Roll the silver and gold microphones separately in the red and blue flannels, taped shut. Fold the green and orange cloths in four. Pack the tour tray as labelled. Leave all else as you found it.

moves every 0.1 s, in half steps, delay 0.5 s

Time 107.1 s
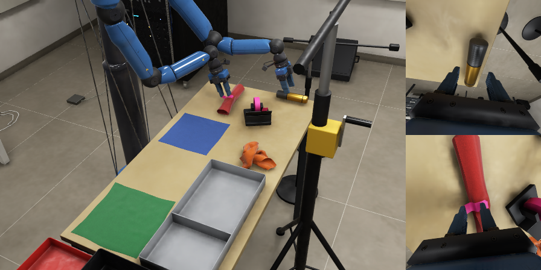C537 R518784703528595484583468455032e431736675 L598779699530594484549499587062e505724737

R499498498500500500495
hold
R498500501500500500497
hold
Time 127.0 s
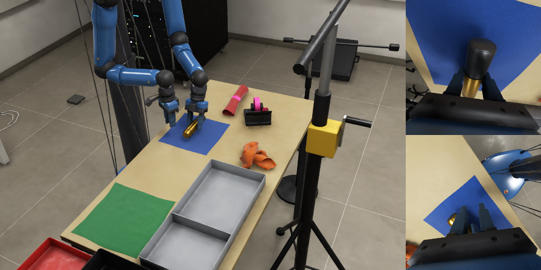C537 R451775634500600500445500583027e381719673 L477787639483594470587500451042e463720732

R488516504500476500500
R493512504500482500500
R496506502500490500500
hold
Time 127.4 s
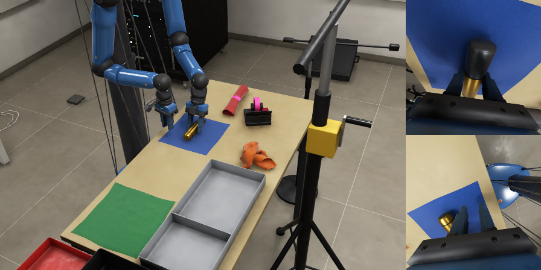C537 R447780635500600500424500565027e378718675 L477790639483594470587500451042e463719732

hold
hold
hold
L500500500500500500512
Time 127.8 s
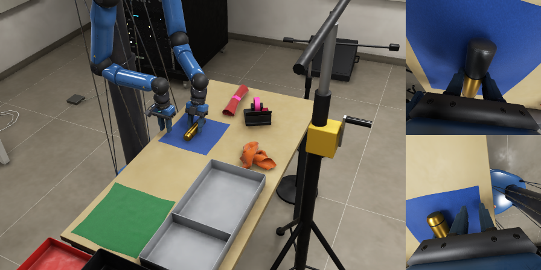C537 R445784636500600500413500549027e377717676 L477790639483594470587500451042e463719732

hold
hold
hold
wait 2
L499498503500500500504
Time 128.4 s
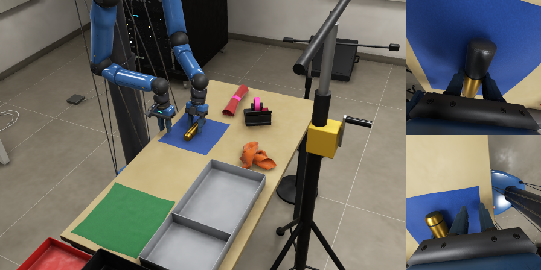C537 R445785636500600500412500548027e377717676 L477791639483594470587500451042e463719732

L499490503
L502478504
L504464507
L504458513500500500497
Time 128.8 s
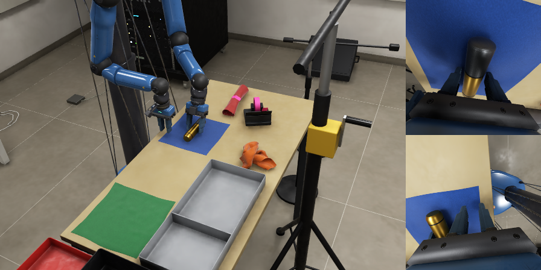C537 R445785636500600500412500548027e377717676 L477790639483594470587500451054e463719732

L504466516502500499500
L500478522504500498493
L488492542511498495500
L473500563520498490500
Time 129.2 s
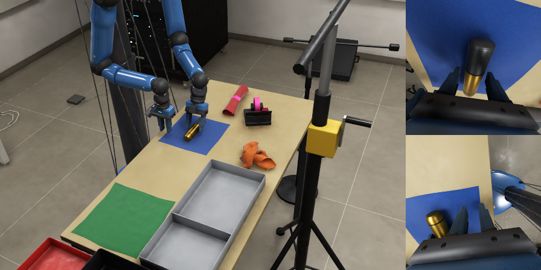C537 R445785636500600500412500548027e377717676 L478788640483594470587500451058e463720733

L463502573525500487493
L459502574527500487500
R501504502 L463504565523500488493
R501508502 L471510550518500491500
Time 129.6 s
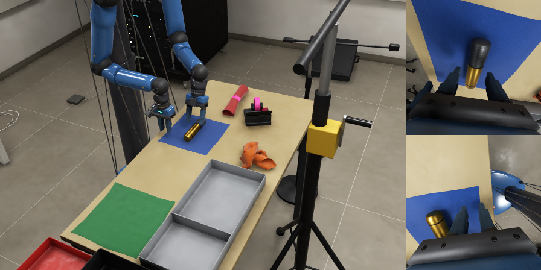C537 R445785636500600500412500548027e377717676 L478781643484594471587500451058e462721736

R502512499 L477520539513500494494
R502516499 L480530532509500496492
R500518500 L487532522507500496500
R499518503 L492528511
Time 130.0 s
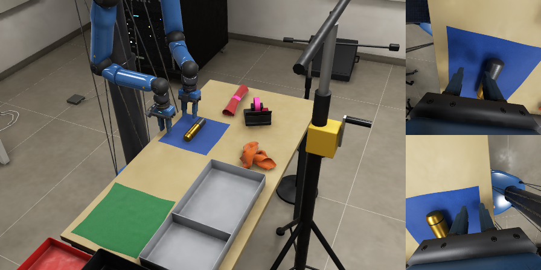C537 R445785636500600500412500548027e377717676 L471781659493599487588500452044e458722744

R500516500 L496524504503500501500
R500514500 L498520501
R500514500 L500516500500500500500
R500514500 L500514500
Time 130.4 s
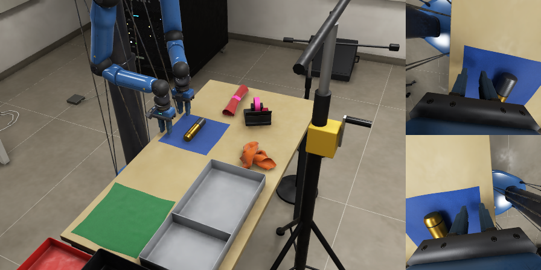C537 R445787636500600500412500548027e377717676 L465785668499600498588500452029e456723749

R500510500 L500512500
R500506500 L500506500
L500502500
hold
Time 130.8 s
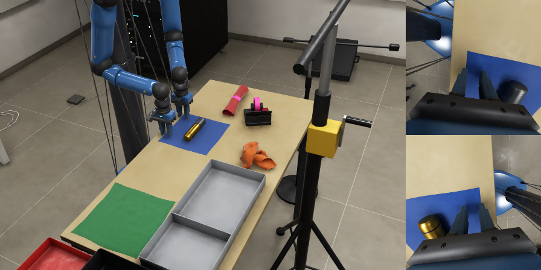C537 R445791636499600500412500548027e378718676 L464790670500600500588500452029e456723749

hold
R500502500500500500497 L500502500500500500496
hold
L500502500500500500495
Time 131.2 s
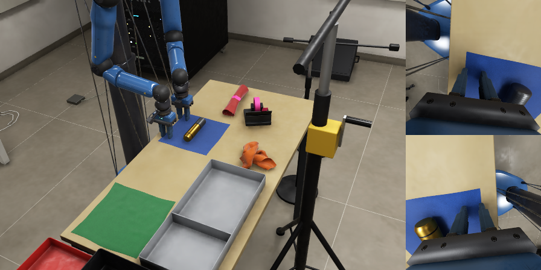C537 R445793636500600500412500548027e378718675 L464793670500600500588500452029e456722748

hold
hold
hold
R500502500500500500496 L500502500500500500496
R502502499 L502502499
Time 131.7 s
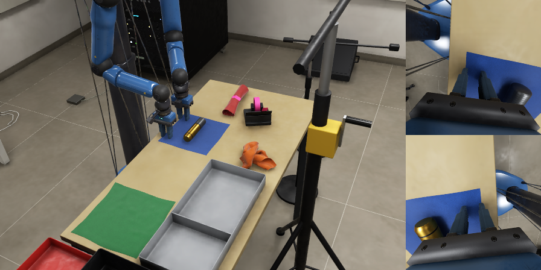C537 R445793636500600500412500548027e378718675 L464793670500600500588500452024e456723748

R504502498500500500495 L504502498500500500496
R505502497 L505502497
R505502497500500500496 L505502497500500500495
R505502497 L505502497
R505502497500500500494 L505502497500500500494
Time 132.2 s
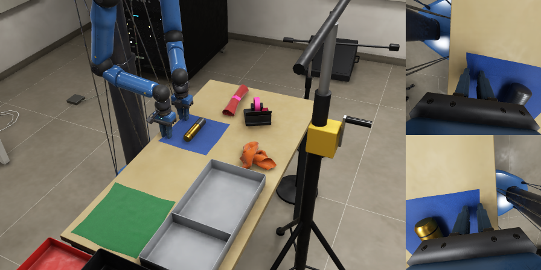C537 R445793636500600500412500548021e378718675 L464793670500600500588500452020e456723748

R505502497500500500494 L505502497500500500494
R505502497500500500495 L507502496
R506502495 L509502496500500500495
R506502495
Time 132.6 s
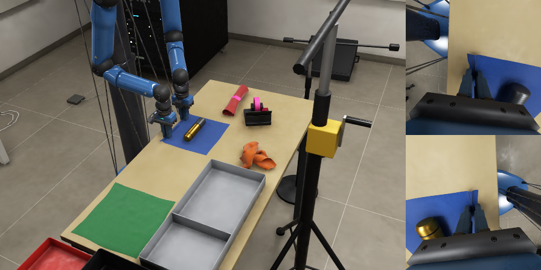C537 R446793636500600500412500548012e379718675 L465793669500600500588500452012e456722748

L504502498
hold
hold
hold
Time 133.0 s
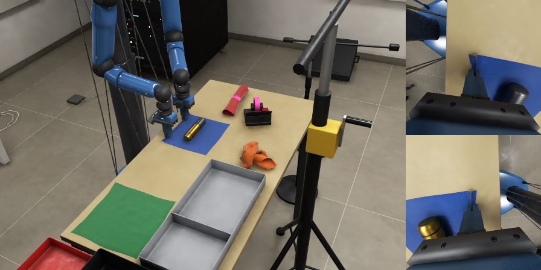C537 R447793635500600500412500548002e380718674 L466793669500600500588500452002e456722747

R504492498501500502500 L504492498501500502500
R506480499502500504500 L504480496502500504500
R508474498502500504500 L506472495502500504500
R509474496503500505500 L507472496503500505500
R511474495503500505500 L509474496503500505500
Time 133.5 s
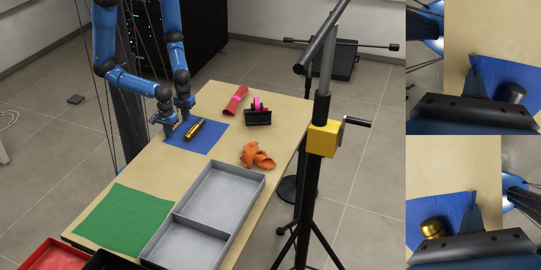C537 R448793635500600500412500548002e380719674 L467793668499600500588500452002e456722747

R511474495503500505500 L510474493504500504500
R513476494503500505500 L512476492504500504500
R513478491503500505500 L516478492502500504500
R515478490503500505500 L516480492502500504500
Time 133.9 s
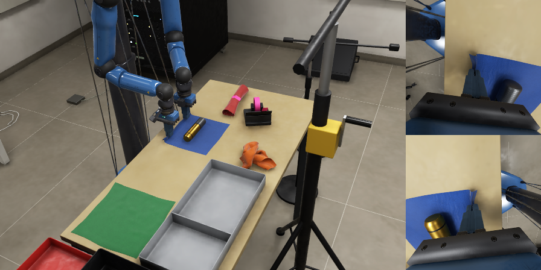C537 R449791634498600501412498548002e381719673 L467790668498600501588502452002e457722746

R516480492503500505500 L516480492503500505500
R518482491503500505500 L518482491503500505500
R518484491504500504500 L518484491503500505500
R520486490504500503500 L519486488503500505500
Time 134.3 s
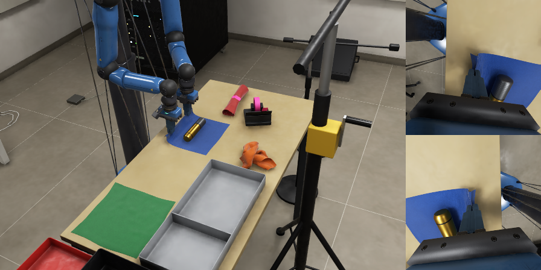C537 R451784633494600503413493548002e386720671 L470784666494600503588507452002e458722743

R521488489502500504500 L521486487504500504500
R521488487503500505500 L521488487504500503500
R522488487503500505500 L521490489502500504500
R521492489503500505500 L521492489503500505500
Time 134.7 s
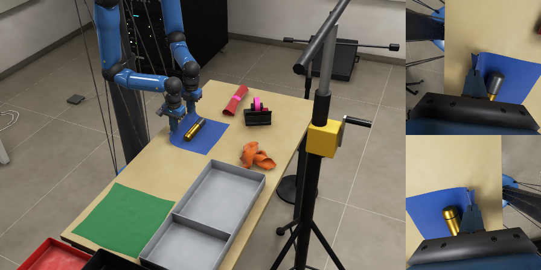C537 R454780631490599505413489548002e391722667 L473780665490599505587511452002e459721739

R521496489504500507500 L523494488504500507500
R521500489504500507500 L523498488504500507500
R523502488504500507500 L521504489504500507500
R522504487504500507500 L521506487504500507500
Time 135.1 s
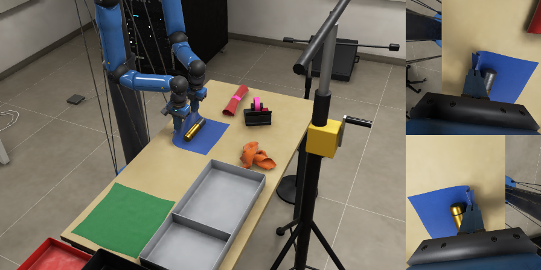C537 R459777629487599507413486548002e398723664 L478777662487599507587515453002e462720734

R521508487504500507500 L521508487504500507500
R520510490504500509500 L519510488504500509500
R520510490504500509500 L520512490504500509500
R518514491505500511500 L518514491505500511500
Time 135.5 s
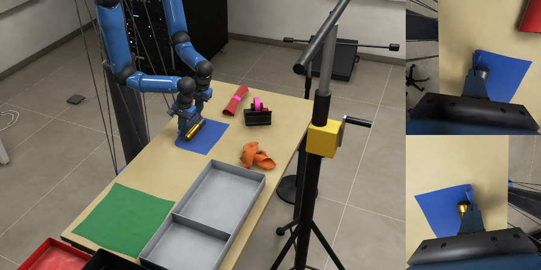C537 R464776626482598510414479547002e406723659 L483776659482598510586521453002e466718728

R516520492508500512500 L516518492506500513500
R514520493507500510500 L514520493507500510500
R510516493504500509500 L511518495506500508500
R505510497
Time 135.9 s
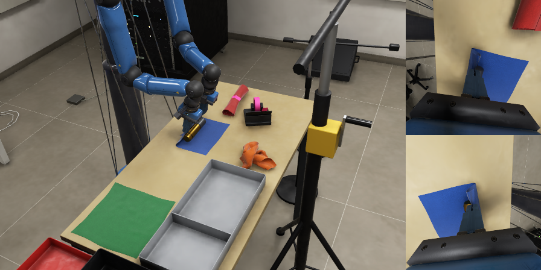C537 R469778623476596513416472546002e414722655 L488778656475596513584528454002e470715722

hold
L498498501
hold
hold
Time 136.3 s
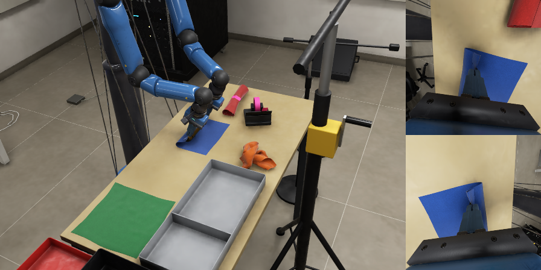C537 R473782621468593518418463545002e422720650 L491782655467593518582537456002e476711714

hold
L502502499
hold
hold
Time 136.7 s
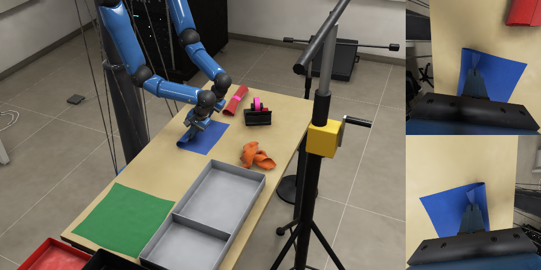C537 R474783621466592518419461544002e424720649 L492783654466592519581539456002e477709712

R498498501
hold
hold
R507502496 L505502497
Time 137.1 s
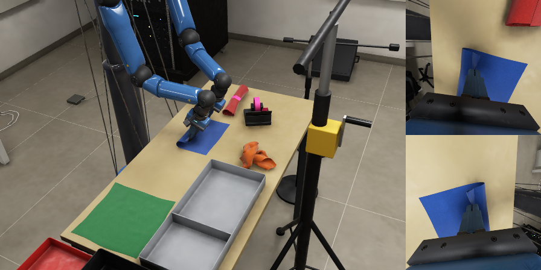C537 R474783621466592518419461544002e424720649 L492783654466592519581539456002e477709712

R513504494500500500518 L513504494500500500518
R513504494 L513504491
R510504493500500500524 L511504495500500500524
R508504494 L509504496
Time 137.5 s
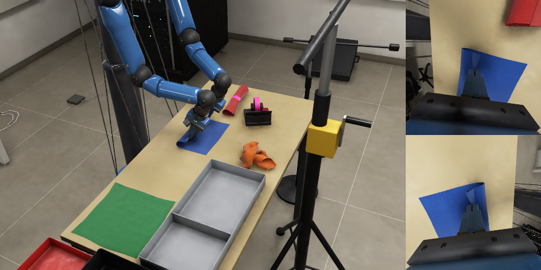C537 R473783621466592518419461544002e424720649 L492783654466592519581539456002e477709712

R509502496499500498515 L507504496500500500530
R509504496 L507504496499500498500
R509504496499500498500 L509504496498500496507
R511504495498500496500 L511504495496500497500
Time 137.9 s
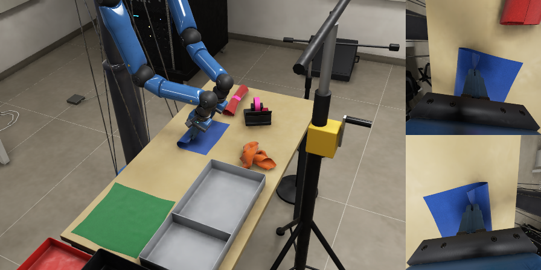C537 R476784620466592518419461544010e426719648 L495784653466592519581539456002e479707710

R513506494497500495504 L513506494496500496500
R513508494496500493500 L513506494497500495500
R513506494496500493504 L513504494496500493506
R511498495495500489500 L510500493495500489500
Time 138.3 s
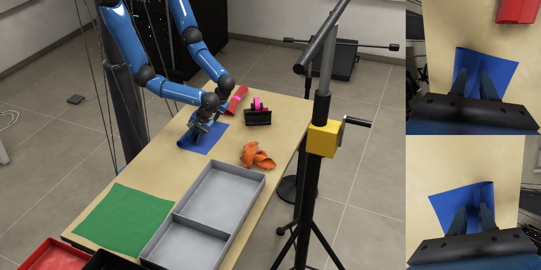C537 R478785618466592518419462544032e428718647 L496785652466592519581538456034e480706708

R509490496493500486504 L509494496494500487504
R505486497490500485500 L507486496492500484500
R505480497489500483503 L504482498491500482503
R500474500491500482500 L500478500491500482500
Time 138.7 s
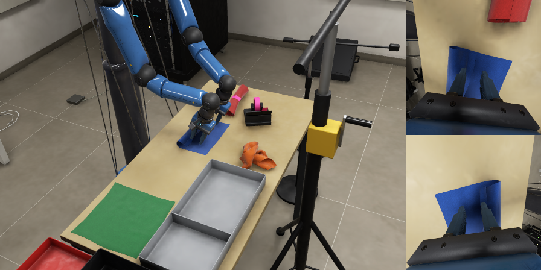C537 R480786617470594516417466545040e429718646 L499786650470594516582534455040e481705708

R495470503491500482503 L498474501489500483503
R491472504492500484500 L493470504490500485500
R491476504494500487500 L491470509493500486497
R495484503496500493500 L496476520495500489500
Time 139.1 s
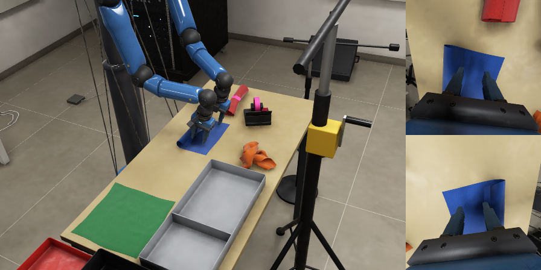C537 R482784616480598510414478547047e425719648 L501784649480597511586523453047e478708711

L508482534496500493493
L522486556497500495500
L531486576497500495490
L532488582
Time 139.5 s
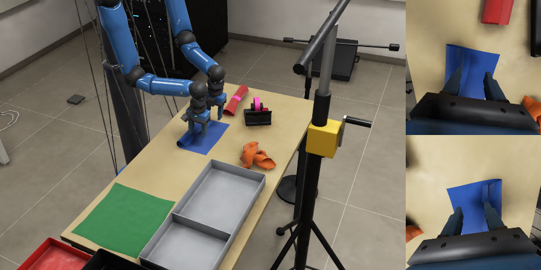C537 R481778616493600504412492548050e417722653 L500778650493600503588508452050e472714719

L529488584
L523488585
L515488584
R500500500 L510490573
